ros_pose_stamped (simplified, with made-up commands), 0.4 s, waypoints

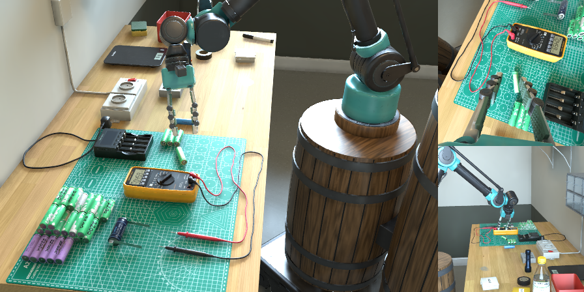R 374 547 96, -48 22 -85, 60 79 -14, 40. Camera -574 1185 813, 65 -52 -56, -62 -79 1
pose: {position: {x: 0.3744, y: 0.5475, z: 0.0963}, orientation: {x: -0.325, y: -0.905, z: -0.022, w: 0.274}}
gripper: {position: 0.0400}

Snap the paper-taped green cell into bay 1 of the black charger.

pose: {position: {x: 0.3641, y: 0.5736, z: 0.0693}, orientation: {x: -0.186, y: -0.951, z: -0.044, w: 0.244}}
